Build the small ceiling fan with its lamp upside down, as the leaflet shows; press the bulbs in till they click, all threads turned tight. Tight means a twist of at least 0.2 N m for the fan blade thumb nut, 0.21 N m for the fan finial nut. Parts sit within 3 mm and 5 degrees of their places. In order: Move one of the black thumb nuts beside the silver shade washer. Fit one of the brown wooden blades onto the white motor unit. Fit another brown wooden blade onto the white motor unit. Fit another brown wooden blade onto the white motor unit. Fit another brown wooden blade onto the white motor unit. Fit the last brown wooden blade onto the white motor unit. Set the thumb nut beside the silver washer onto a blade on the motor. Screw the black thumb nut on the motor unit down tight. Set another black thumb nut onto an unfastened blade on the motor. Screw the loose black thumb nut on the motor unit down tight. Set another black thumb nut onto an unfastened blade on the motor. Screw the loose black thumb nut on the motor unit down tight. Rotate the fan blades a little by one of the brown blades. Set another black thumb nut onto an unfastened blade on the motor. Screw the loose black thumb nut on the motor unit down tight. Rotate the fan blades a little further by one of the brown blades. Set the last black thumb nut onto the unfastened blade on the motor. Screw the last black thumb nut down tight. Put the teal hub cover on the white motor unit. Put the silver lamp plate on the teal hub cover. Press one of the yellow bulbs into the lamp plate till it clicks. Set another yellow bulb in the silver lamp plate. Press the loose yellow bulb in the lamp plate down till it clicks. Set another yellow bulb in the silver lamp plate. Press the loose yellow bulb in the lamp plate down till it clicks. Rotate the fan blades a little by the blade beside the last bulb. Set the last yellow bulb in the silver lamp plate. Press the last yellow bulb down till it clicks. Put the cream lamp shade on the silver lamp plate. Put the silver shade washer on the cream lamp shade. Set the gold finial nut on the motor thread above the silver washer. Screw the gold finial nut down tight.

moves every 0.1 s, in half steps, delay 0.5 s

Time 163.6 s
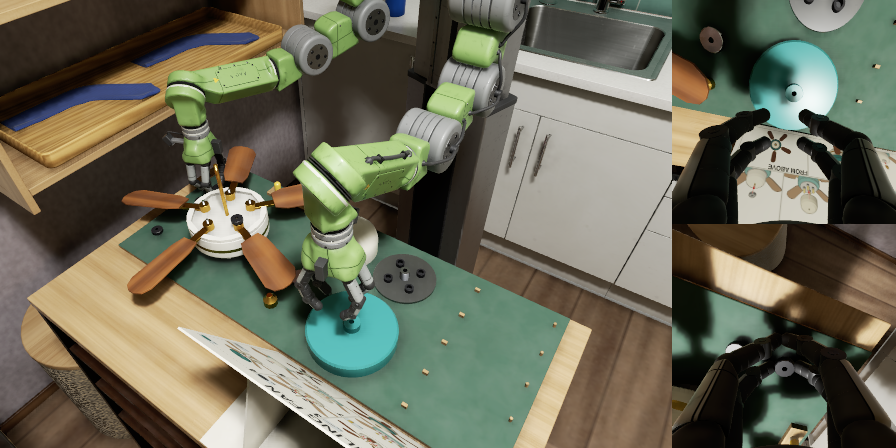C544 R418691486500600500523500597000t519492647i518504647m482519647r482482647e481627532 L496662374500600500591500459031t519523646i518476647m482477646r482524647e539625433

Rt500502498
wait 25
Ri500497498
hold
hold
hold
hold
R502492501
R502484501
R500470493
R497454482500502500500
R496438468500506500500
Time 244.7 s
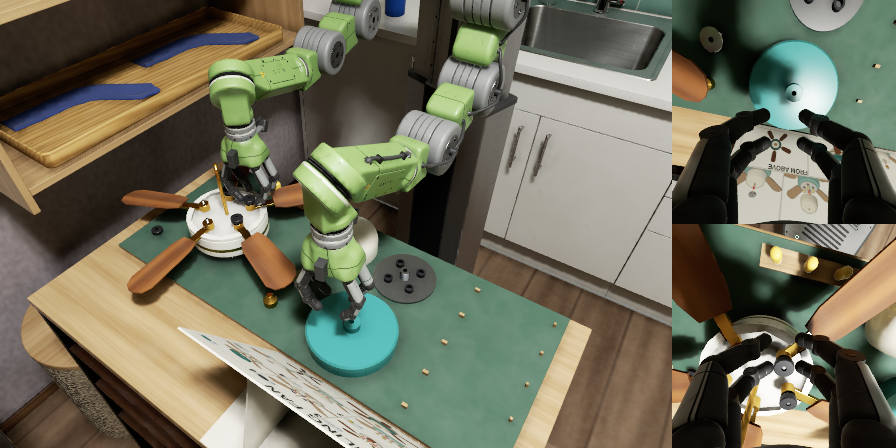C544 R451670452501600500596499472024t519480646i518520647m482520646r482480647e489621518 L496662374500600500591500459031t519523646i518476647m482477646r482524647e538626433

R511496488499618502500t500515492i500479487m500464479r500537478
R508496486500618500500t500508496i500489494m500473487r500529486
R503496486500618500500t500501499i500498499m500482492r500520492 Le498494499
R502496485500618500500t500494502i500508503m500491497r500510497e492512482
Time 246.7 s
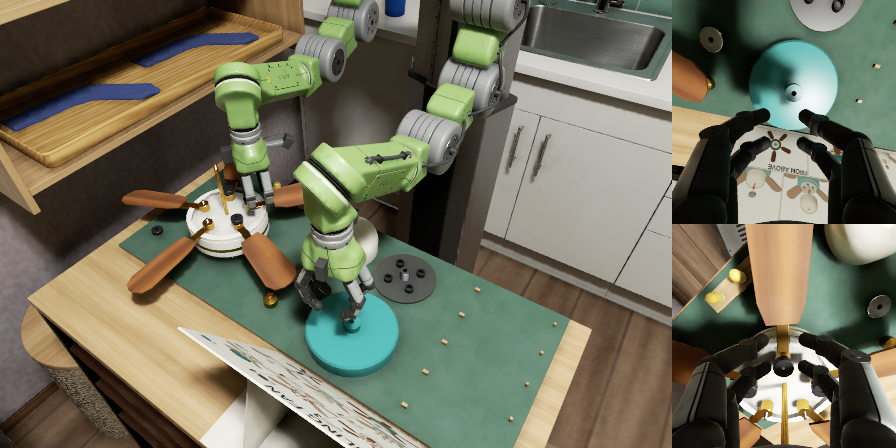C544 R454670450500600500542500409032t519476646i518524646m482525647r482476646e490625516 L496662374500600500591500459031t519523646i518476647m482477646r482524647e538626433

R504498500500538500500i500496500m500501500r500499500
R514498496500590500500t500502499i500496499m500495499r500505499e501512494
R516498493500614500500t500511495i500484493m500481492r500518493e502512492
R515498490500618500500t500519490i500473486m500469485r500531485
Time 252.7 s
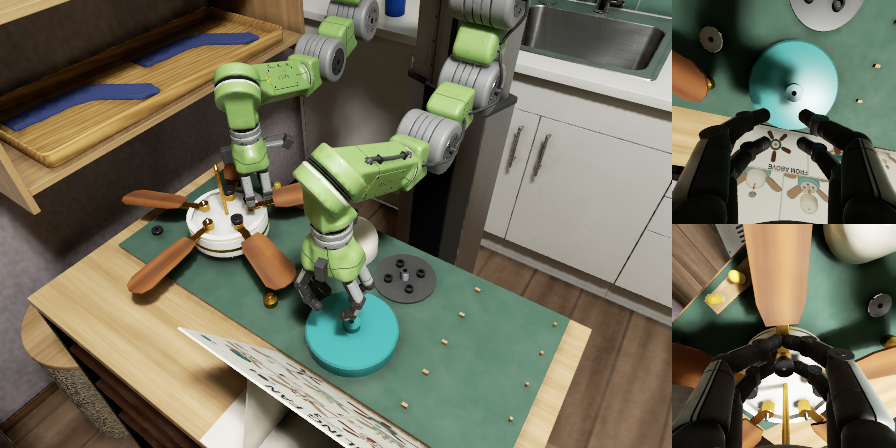C544 R455670449500600501520500402000t519493643i518504641m482517646r482482646e489625515 L496662374500600500591500459031t519523646i518476647m482477646r482524647e538626433

R504500509500462500500t500496500m500505499r500495499
R507498516498410499500m500502500r500497500
R507498520498388499500r500499500
R504498521500384500500m500499500
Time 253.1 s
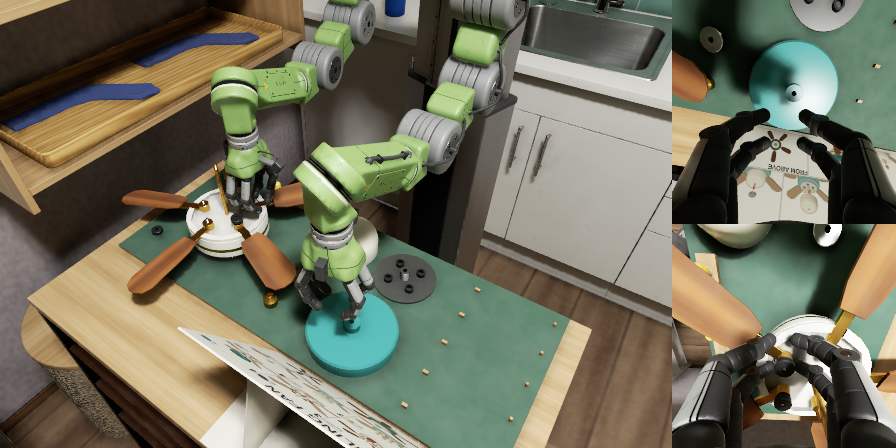C544 R454670445501600501439501420016t519484647i518516646m482519648r482481647e487628511 L496662374500600500591500459031t519523646i518476647m482477646r482524647e538626433

R500498521500384500500
R496500519500382500500t500504500i500496500m500496500r500503500
R493500517500382500500t500506500i500494500m500494500r500505500
R491498516500392500500t500506500r500505500
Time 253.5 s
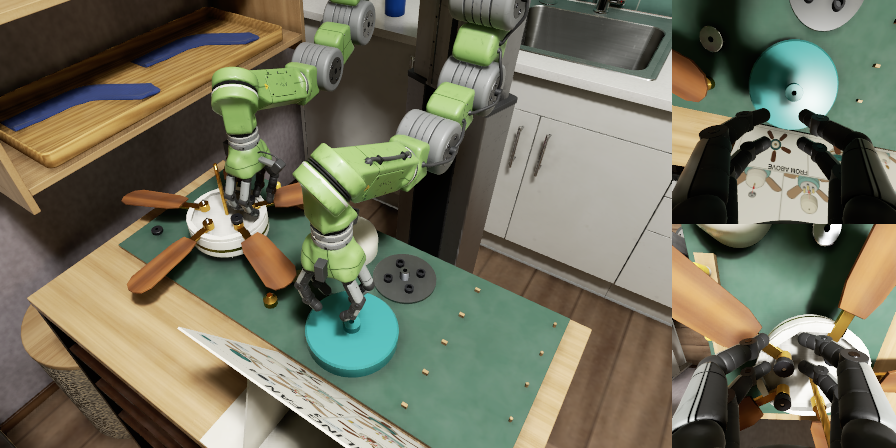C544 R454670446500600500456500410031t519476647i518524647m482525647r482476647e488628512 L496662374500600500591500459031t519523646i518476647m482477646r482524647e538626433

R493498512500428500500t500504500i500495500m500495500r500505500
R499498506500474500500t500502499i500498499m500498499r500502499e499484502 Le498502499
R505500499500538500500t500507497i500490496m500489496r500510496
R509500492500590500500t500501500i500499500m500497500r500504500
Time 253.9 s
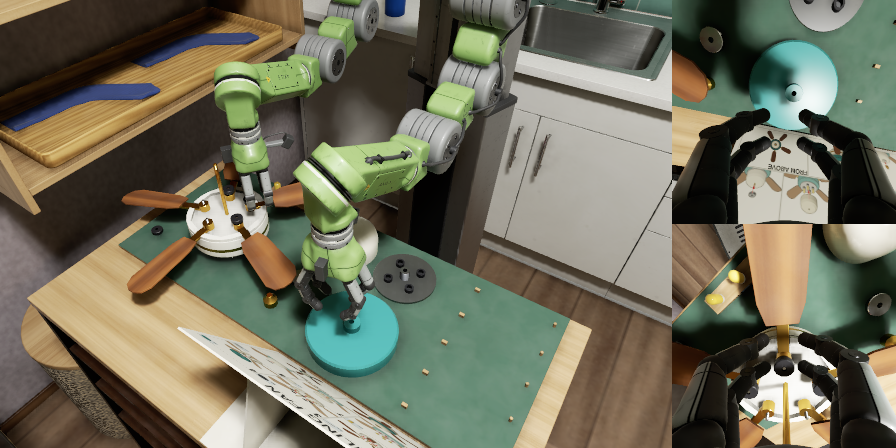C544 R454670450500600500540500409030t519477647i518523647m482523647r482476647e489625516 L496662374500600500591500459031t519523646i518476647m482477646r482524647e538626433

R510498487500612500500t500499501m500496500r500505500
R508498486500616500500
R503500486500618500500m500496499r500506499
R500498484500618500500m500496499r500506499
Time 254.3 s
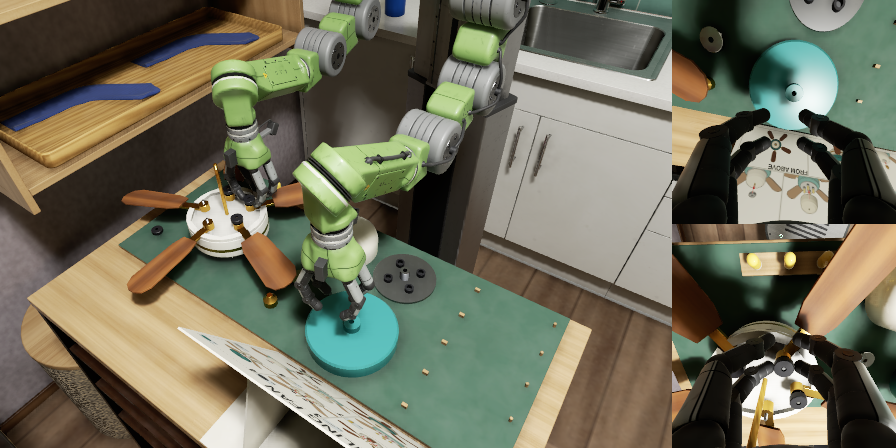C544 R453670452500600500581500442018t519484647i518517647m482519647r482480647e490622518 L496662374500600500591500459031t519523646i518476647m482477646r482524647e538626433

R496498486500616500500m500495499r500507499
R495498488500608500500t500497500i500503500m500497498r500505498e489510482
R495498493500572500500t500492500i500508500m500503498r500499498e491504488
R498498499499534502500m500504498r500497498e494502494
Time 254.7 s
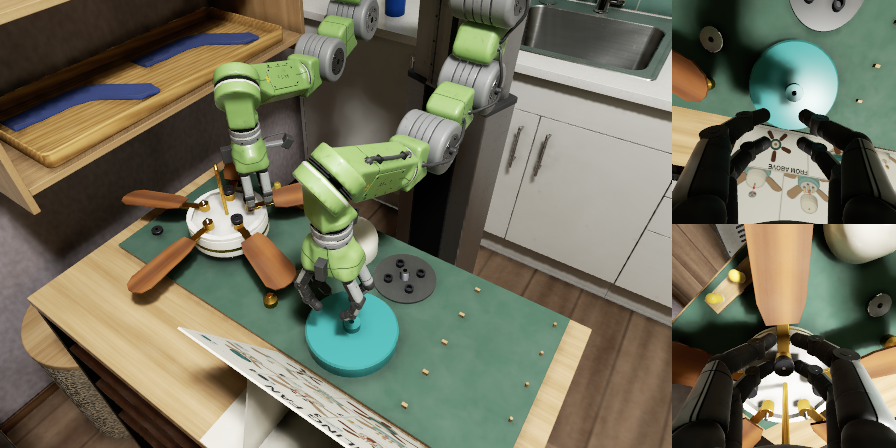C544 R454670449500600500520500402015t519485647i518515646m482518647r482481647e489625515 L496662374500600500591500459031t519523646i518476647m482477646r482524647e538626433

Rm500505499r500497499
Rr500497499
Rm500502501r500497500
Rm500501501
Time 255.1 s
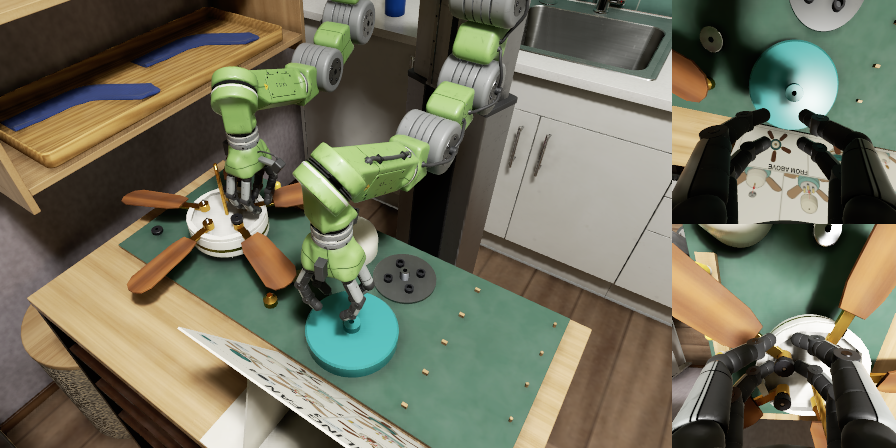C544 R454670445501600501440501420017t519484647i518516647m482518648r482482648e487628511 L496662374500600500591500459031t519523646i518476647m482477646r482524647e538626433

R499498502r500499501
R499490502
R501480503500496500500
R501468505500484500500
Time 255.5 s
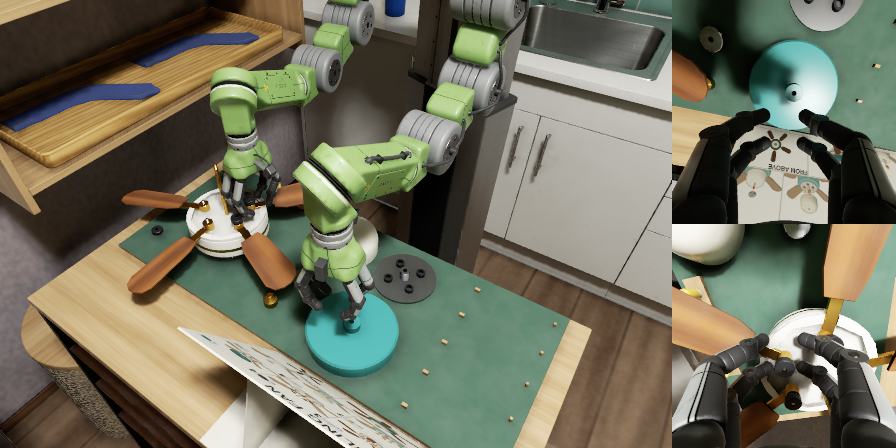C544 R454670445500600500428500430031t519477647i518523647m482523646r482478646e487629511 L496662374500600500591500459031t519523646i518476647m482477646r482524647e538626433

R502456504498468499500
R501448503498446499500
R500446504500428500500
R501448505500414500500
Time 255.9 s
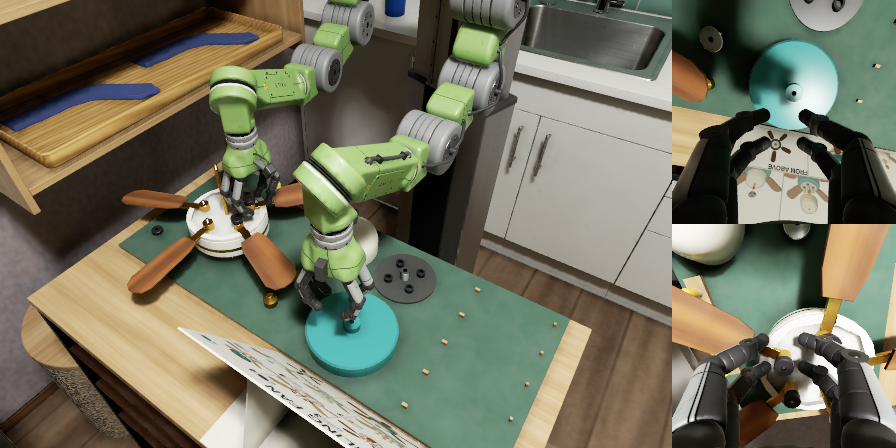C544 R453668445500600500429500430031t519476647i518524647m482524647r482476647e487628510 L496662374500600500591500459031t519523646i518476647m482477646r482524647e538626433

R501450505500404500500
R501456505500402500500
R502460504500402500500
R502468504500400500500
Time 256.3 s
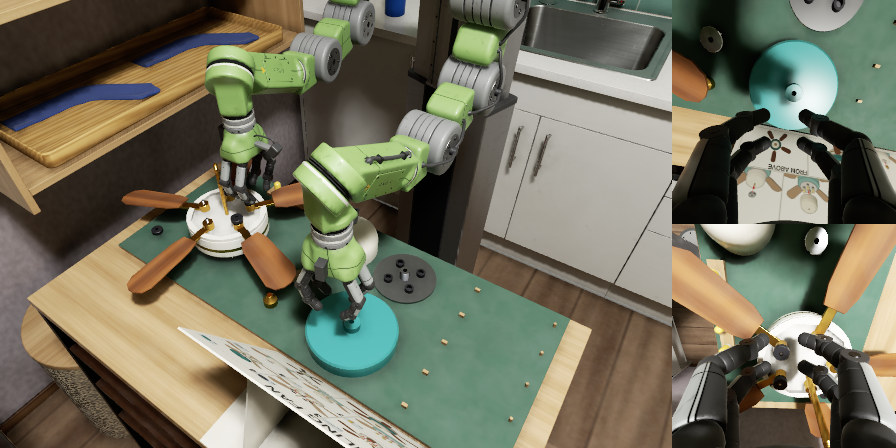C544 R453659445500600500454500411031t519476647i518524647m482524647r482476647e487622510 L496662374500600500591500459031t519523646i518476647m482477646r482524647e538626433

R501476505500400500500e498474499
R501486505500402500500e498488499
R501494505500402500500e499498497
R503498506500400500500
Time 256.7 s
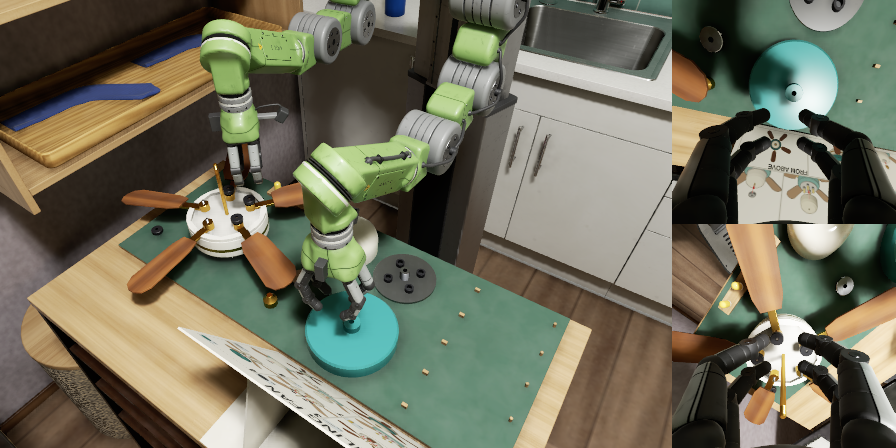C544 R454649445500600500522500402031t519476647i518524647m482524647r482476647e487611511 L496662374500600500591500459031t519523646i518476647m482477646r482524647e538626433

R503500506500400500500e500500500
R502506504500402500500e499508497
R502516504500402500500
R501524505500400500500e501514503 Le498498499
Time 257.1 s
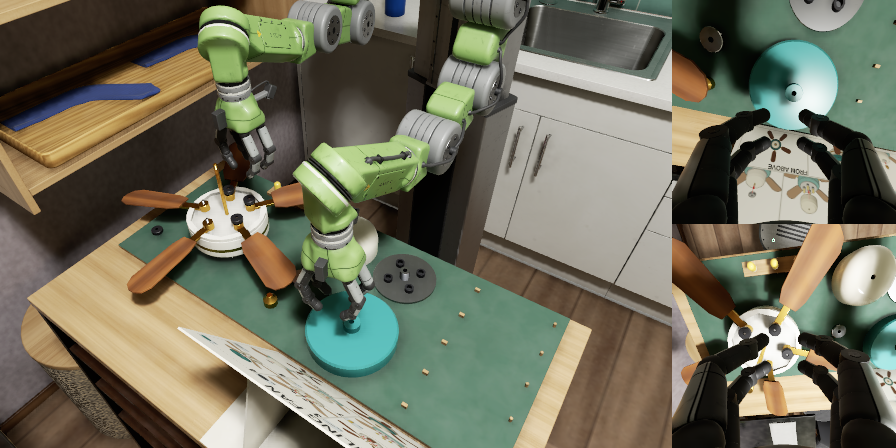C544 R454645446500600500582500442031t519476647i518524647m482524647r482476647e487605511 L496662374500600500591500459031t519523646i518476647m482477646r482524647e538626433

R503532506500402500500e502522504 Le498496499
R501538505498402499500e501524505 Le498496499
R501540505498404499500
R501548505500414500500
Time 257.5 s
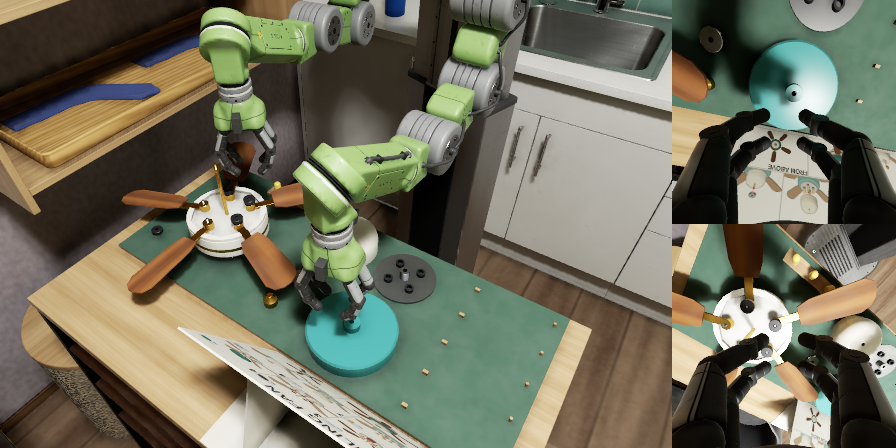C544 R454646446501600500599499512031t519476647i518524647m482524647r482476647e488606512 L496662374500600500591500459031t519523646i518476647m482477646r482524647e538626433

R502552504499428502500
R502554504497450501500
R501550505498470499500
R500538504500486500500
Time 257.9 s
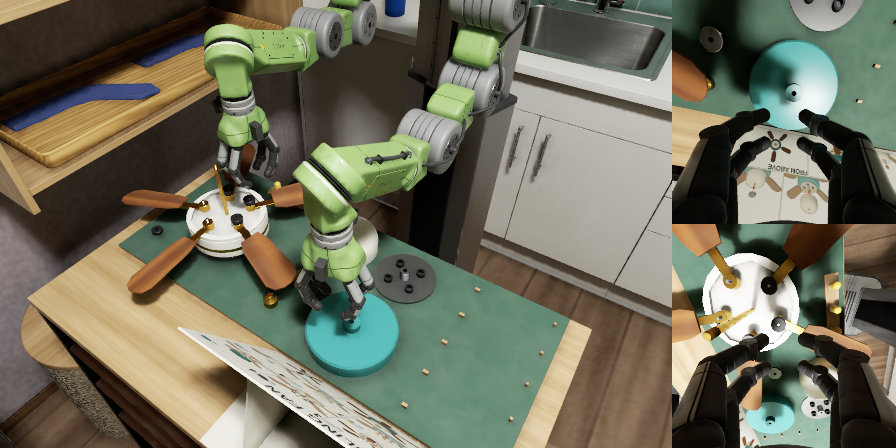C544 R455652446501600500572499570031t519476647i518524647m482524647r482476647e488609513 L496662374500600500591500459031t519523646i518476647m482477646r482524647e538626433

R501524503
R501512503
hold
hold
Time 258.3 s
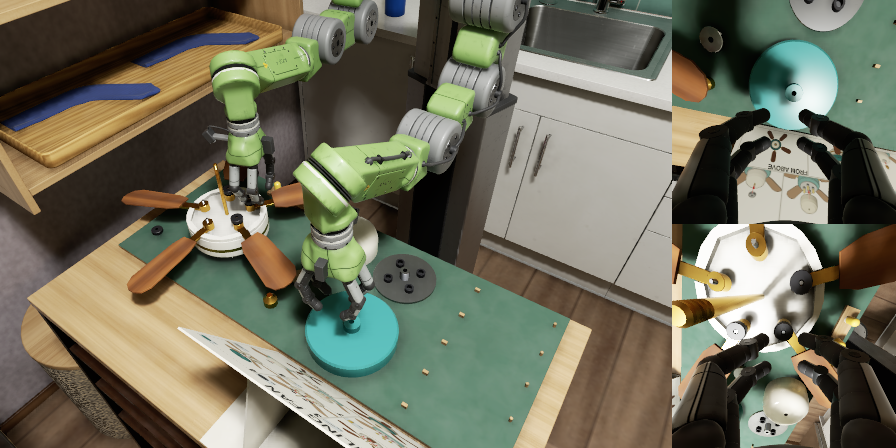C544 R455665447501600500524499597031t519476647i518524647m482524647r482476647e489613515 L496662374500600500591500459031t519523646i518476647m482477646r482524647e538626433

hold
Rt500506500i500494500m500494500r500506500
Rt500511500i500489500m500489500r500511500
R498500503t500505499i500492498m500492498r500508498
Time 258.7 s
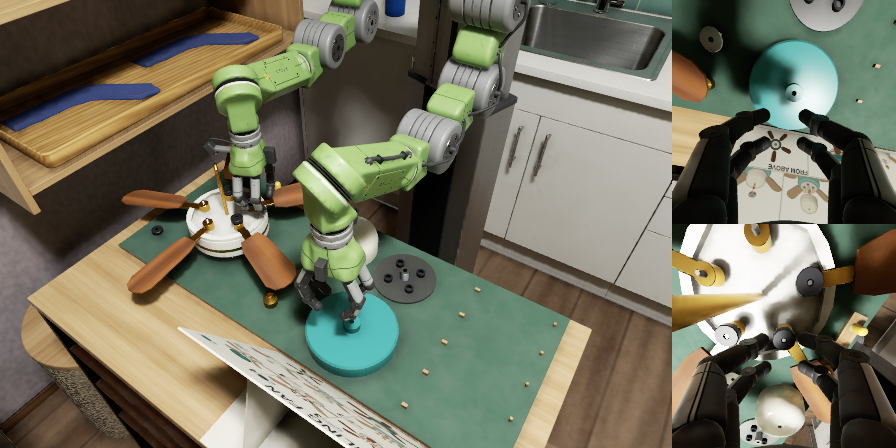C544 R455670447500600501520499598031t519476647i518524647m482524647r482476647e490616515 L496662374500600500591500459031t519523646i518476647m482477646r482524647e538626433

Rt500518492i500474488m500475488r500525488
Rt500531481i500456471m500461473r500539473
R499498502500502500500t500538474i500449460m500458466r500542466
R500496500500514500500t500537475i500450461m500465472r500535472
R498496499499528502500t500538475i500448460m500464472r500536472
R494496499499534502500t500537477i500449461
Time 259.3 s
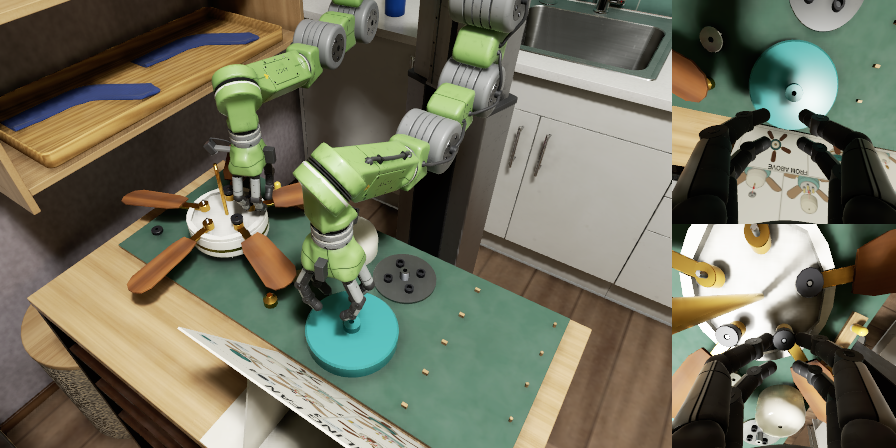C544 R455670447500600500520499598022t519481647i518520647m482516646r482484646e489617515 L496662374500600500591500459031t519523646i518476647m482477646r482524647e538626433

R494496499499536502500
R494496499499536502500
R496496500500536500500
R496496500500536500500
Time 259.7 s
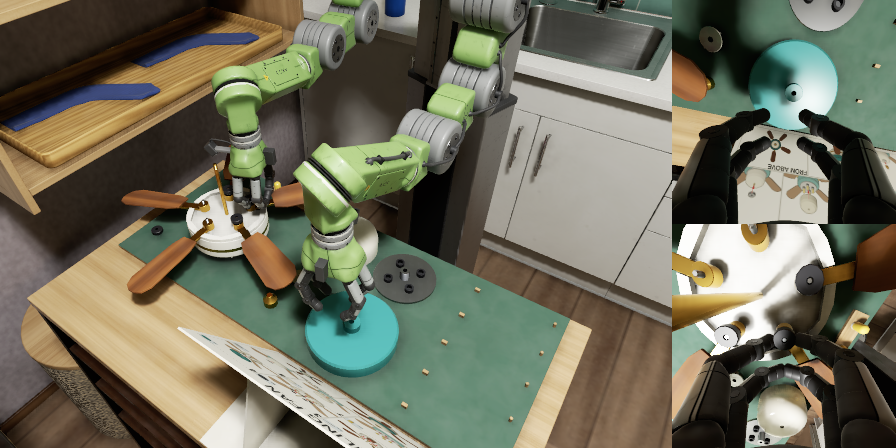C544 R455670447501600501524499597017t518484645i518518645m482505640r482496640e489617515 L496662373500600500591500459031t519523646i518476647m482477646r482524647e538626433

R493496500499534502500
R495496501499524502500
hold
R497496505
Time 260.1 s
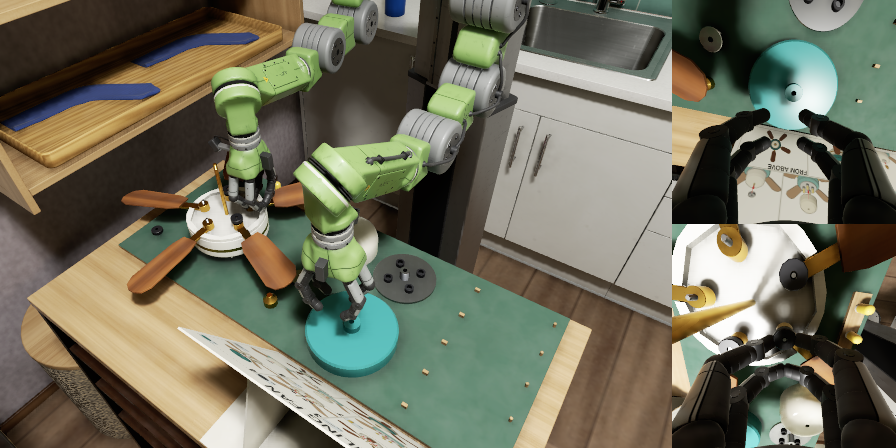C544 R455670445500600500548499588017t517485645i518517645m482505640r482496640e489618514 L496662374500600500591500459031t519523646i518476647m482477646r482524647e538626433

hold
hold
Rt502530483i499456472m500470479r500531479
Rt501512495i500481492m500487493r500513493
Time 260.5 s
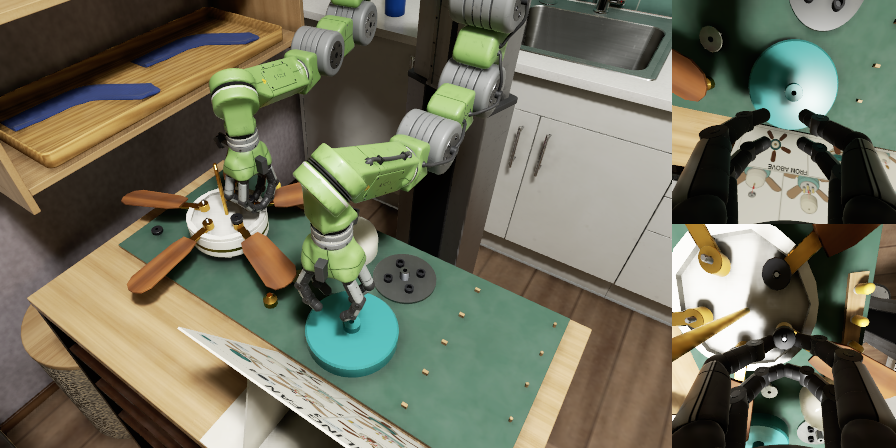C544 R454670444501600500565499576016t517485645i518517645m482505640r482496640e488619513 L496662373500600500591500459031t519523646i518476647m482477646r482524647e538626433

Rt500499500i500500501m500499500r500501500
Ri500501500m500501500r500499500
Rt500499500i500501500m500501500r500499500
Rt500499499i500501499m500501499r500499499
R501498503t500497499i500503499m500505500r500495500
Rt501495500i500504500m500511503r500489503
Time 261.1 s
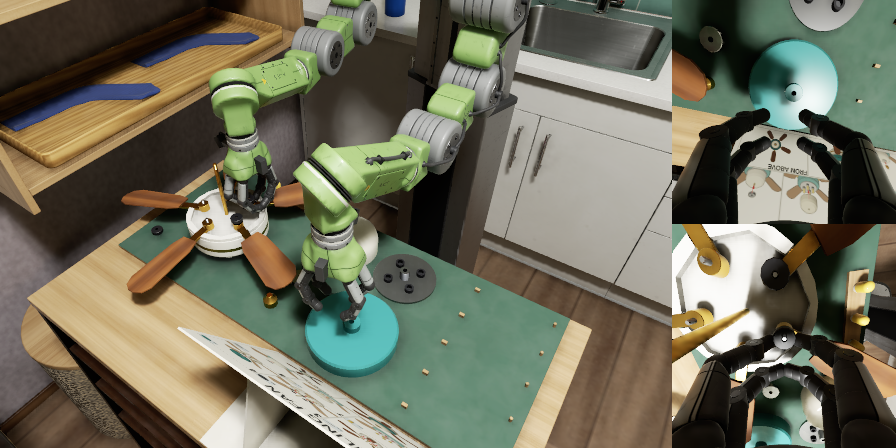C544 R454670445500600500566499575018t517483645i518518646m482505641r482495641e488619513 L496662374500600500591500459031t519523646i518476647m482477646r482524647e538626433

Rt501495501m500512504r500487504
Rt501498501m500511504r500489504
Rr500493502
Rm500504501r500496501
Rt500500501m500502501
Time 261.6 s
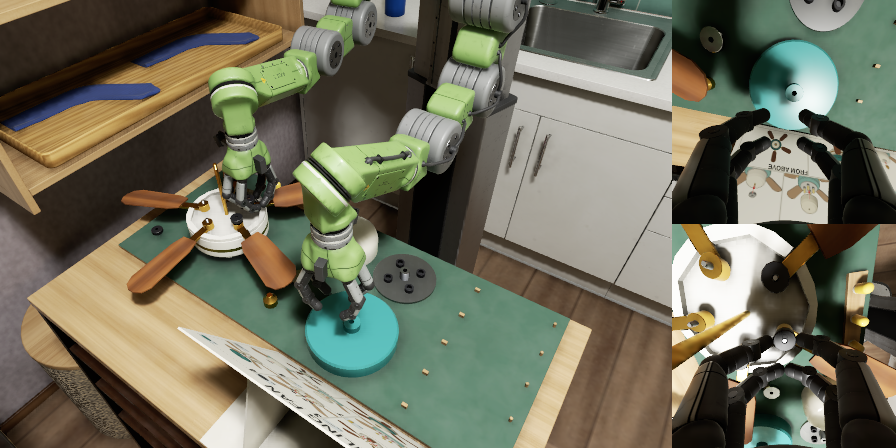C544 R453670445500600500567500575025t517480645i518521646m482508641r482492641e488619513 L496662374500600500591500459031t519523646i518476647m482477646r482524647e538626433

Rm500502501r500498501
hold
R501498503500496500500
R503498506500474500500
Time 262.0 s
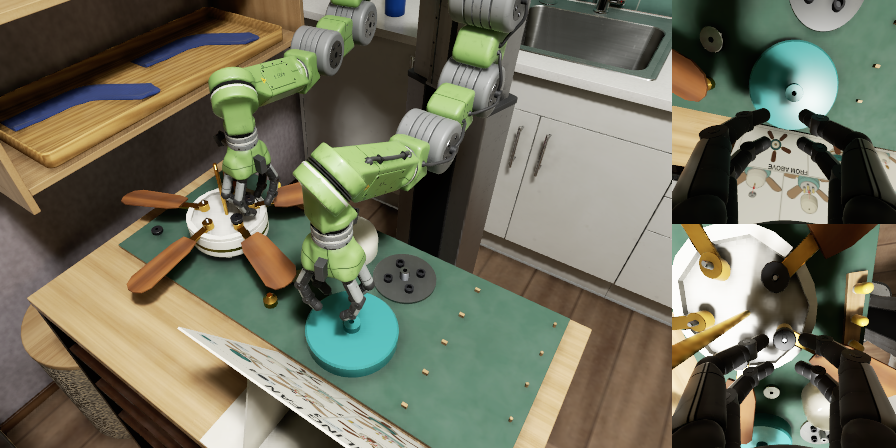C544 R453670445500600500567500575032t518476646i518524646m482521646r482479646e488619513 L496662374500600500591500459031t519523646i518476647m482477646r482524647e538626433

R505498512500448500500
R505500515500432500500
R505498512498432499500
R504498509500456500500
R501498505500484500500
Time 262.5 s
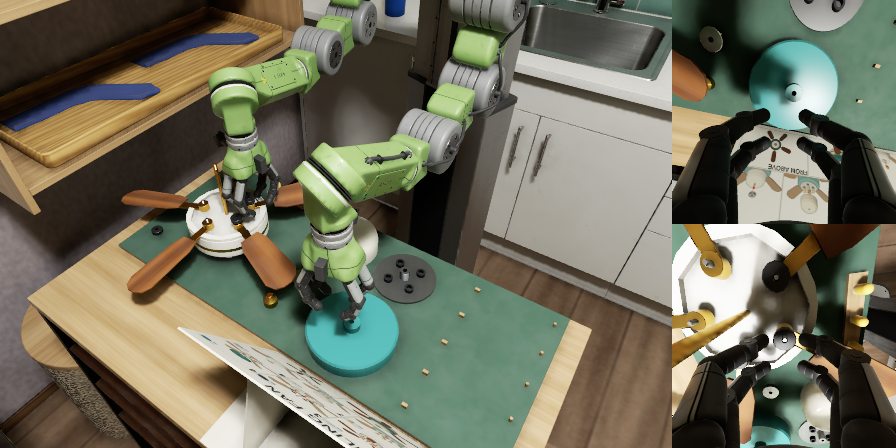C544 R453670445500600500564500577032t518476647i518524646m482524647r482476647e488619513 L496662374500600500591500459031t519523646i518476647m482477646r482524647e538626433

hold
hold
R499498502t500506500i500496501m500495500r500506500
R498498503t500511500i500490501m500489500r500511500
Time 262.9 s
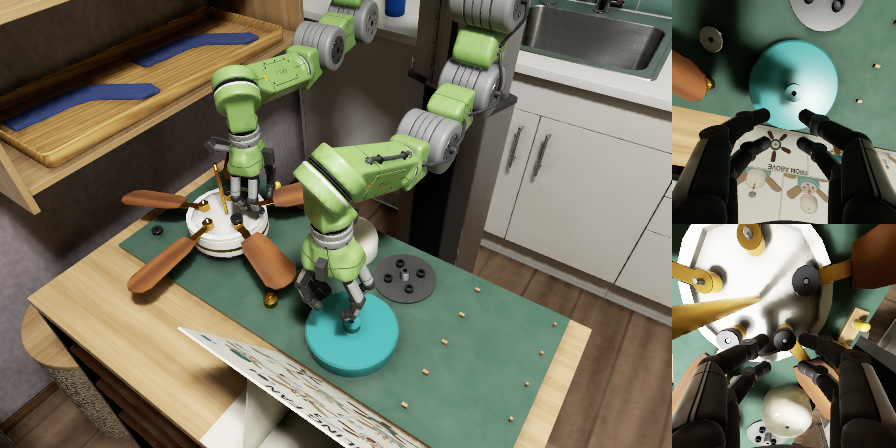C544 R454670447500600500523500597032t518476647i518524646m482524647r482476647e489617515 L496662374500600500591500459031t519523646i518476647m482477646r482524647e538626433

Rt500506500i500489500r500511500
Rt500506500i500494500m500494500r500506500
Rt500509496i500487495m500490496r500510496
R499500502500502500500t500524488i500467483m500472484r500528484
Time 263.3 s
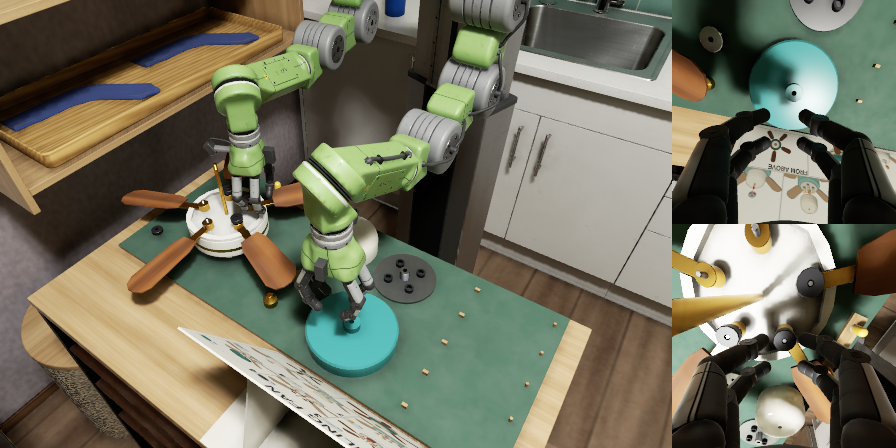C544 R454670447500600500520499598032t518476647i518524646m482524647r482476647e489617515 L496662374500600500591500459031t519523646i518476647m482477646r482524647e538626433

R499500502500514500500t500535479i500453468m500460471r500540471
R498498499500528500500t500532481i500456471m500470478r500530478
R498498499500534500500t501531482i500457472m500472480r500529480
R498498499500536500500
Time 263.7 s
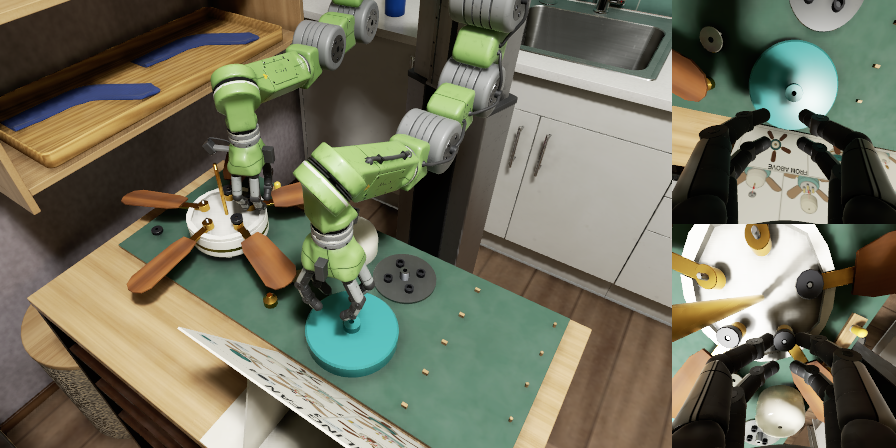C544 R454669447500600500520500598020t518483648i518519648m482514647r482487647e489617515 L496662374500600500591500459031t519523646i518476647m482477646r482524647e538626433

R498498499499536502500t501532481i500455470m500470479r500531478
R498498499499536502500i500454469m500469478r500531477
R497498498500536500500
R497498498500534500500
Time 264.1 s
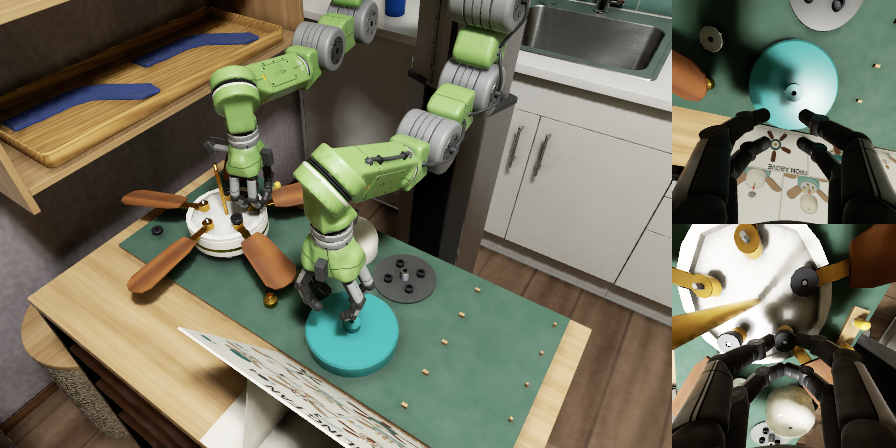C544 R454670446501600501533499594017t517485646i518518647m482505642r482495642e489618514 L496662374500600500591500459031t519523646i518476647m482477646r482524647e538626433

R498498499500522500500
hold
hold
hold
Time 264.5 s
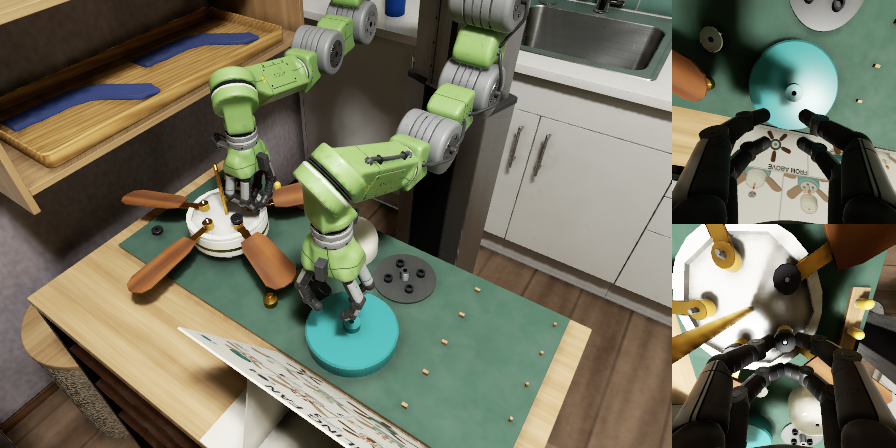C544 R453670446500600500556500583017t517485646i518518647m482505642r482495642e488619514 L496662374500600500591500459031t519523646i518476647m482477646r482524647e538626433

Rt501519491i499471486m500481489r500519489
Rt500502499i500497499m500498499r500502499
Rt500499500i500501500m500501500r500499500
Rt500498500i500501500m500501500r500499500
Rt500498500i500501500m500501500r500499500
Rt500498500i500501500m500502500r500498500
Rt501493500i500505499m500510502r500489502
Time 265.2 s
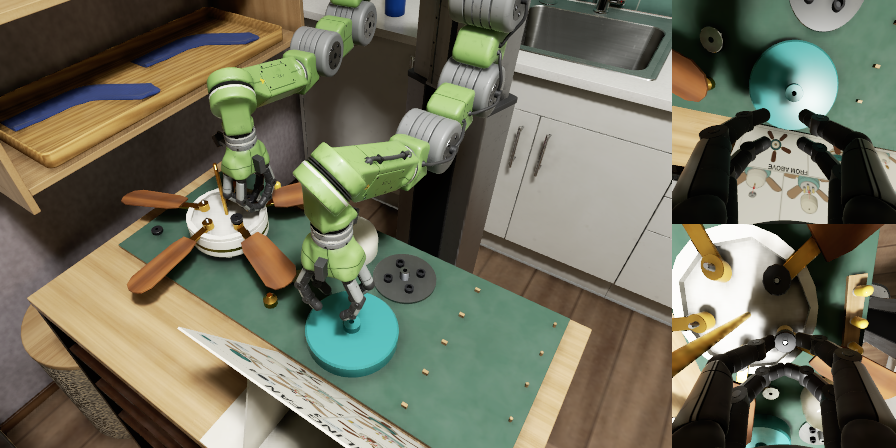C544 R453670445501600501566499575017t517485646i518518647m482505642r482495642e488619512 L496662374500600500591500459031t519523646i518476647m482477646r482524647e538626433

Rt501495500i500505499m500513503r500487503
Rt501496500i500503499m500512503r500488503
Rt501499500i500499500m500508502r500492502
Rm500505501
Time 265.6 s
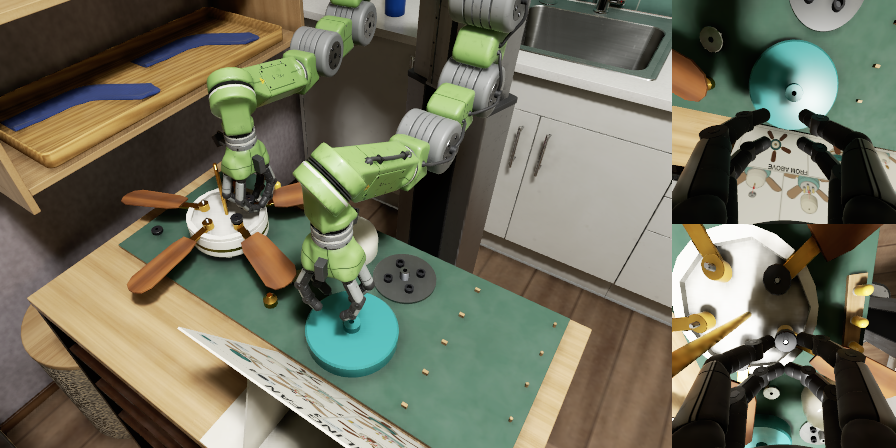C544 R453670445500600501566499575024t516482647i518522648m482508643r482493643e488619512 L496662374500600500591500459031t519523646i518476647m482477646r482524647e538626433

hold
Rr500498500
hold
hold
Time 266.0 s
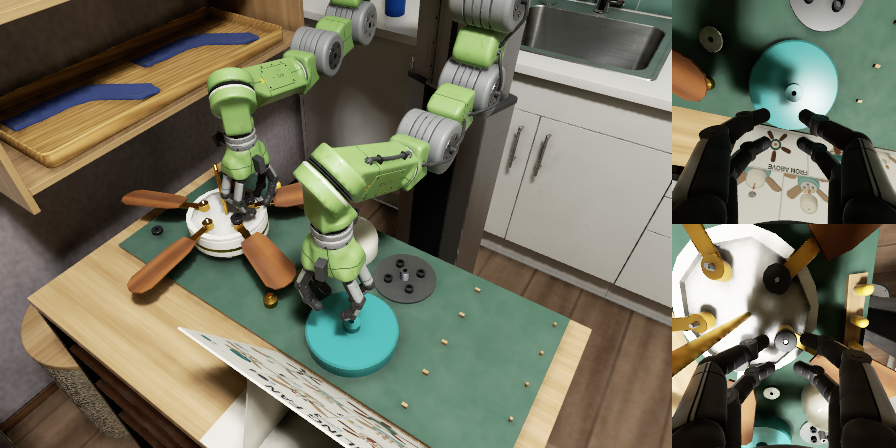C544 R453670445500600501566499575033t517477647i518526647m482519645r482481646e488619512 L496662374500600500591500459031t519523646i518476647m482477646r482524647e538626433

R505498507498472499500
R507498511498442499500
R508500514500430500500
R508498514500434500500
R506498510500460500500
hold
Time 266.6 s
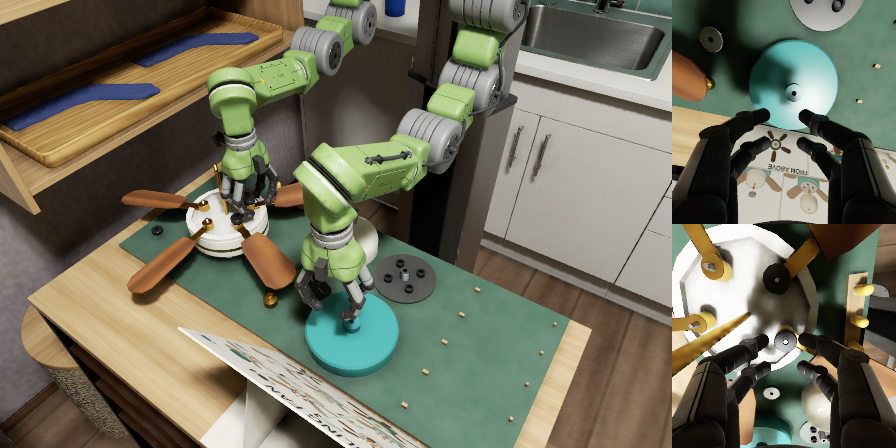C544 R453670445500600501566499575032t518476647i518524647m482523646r482476646e488619512 L496662374500600500591500459031t519523646i518476647m482477646r482524647e538626433

R501500503500498500500
hold
Rt500503500i500497500m500498500r500502500
R499500502t500509500i500491500m500492500r500508500
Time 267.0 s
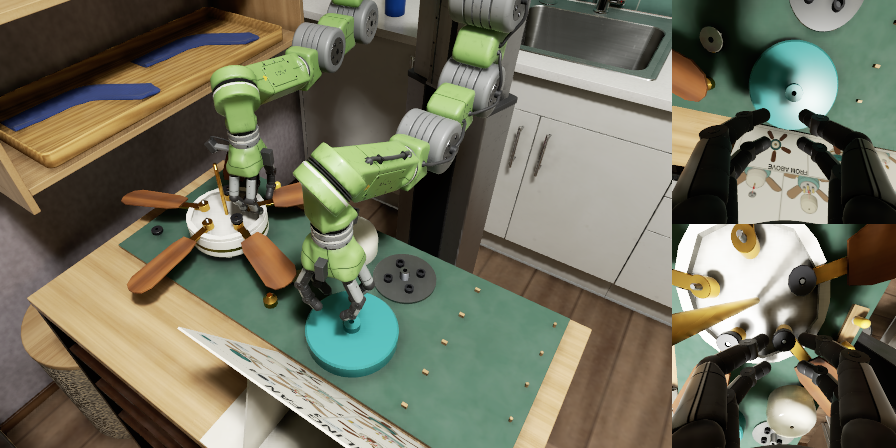C544 R454670447501600501526499597032t518476647i518524647m482523646r482476646e489618515 L496662374500600500591500459031t519523646i518476647m482477646r482524647e538626433

Rt500504500i500497500m500497500r500503500
Rt500511496i500484494m500484495r500516495
Rt500524488i500464480m500467482r500534482
Rt500536477i500450463m500454466r500546466
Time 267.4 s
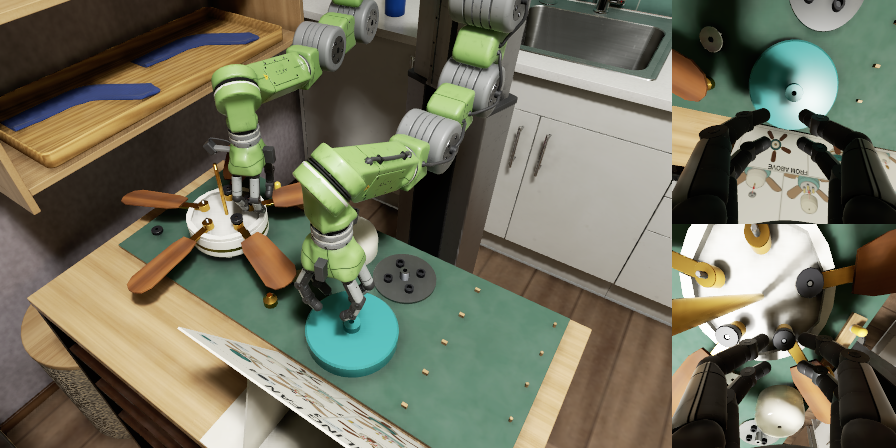C544 R455670447500600501520499598031t518476647i518524647m482523646r482476646e489618515 L496662374500600500591500459031t519523646i518476647m482477646r482524647e538626433

R499496502500502500500t500536476i500449461m500464471r500536471
R499496502499514502500t500537476i500448461m500464472r500536472
R498496499499526502500
R498496499500532500500m500465473
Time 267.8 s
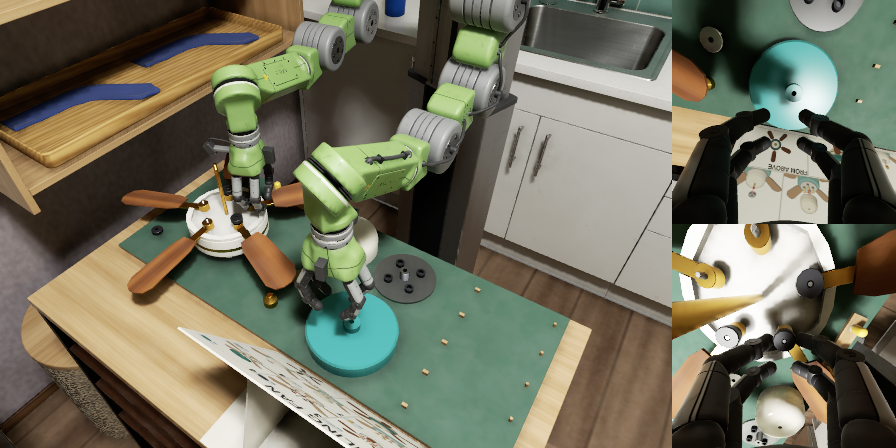C544 R454670447501600501520499598021t518482646i518519646m482512644r482487644e489618515 L496662374500600500591500459031t519523646i518476647m482477646r482524647e538626433

R497496498500534500500
R498496496499536502500
R498496496499536502500
R499496497500536500500
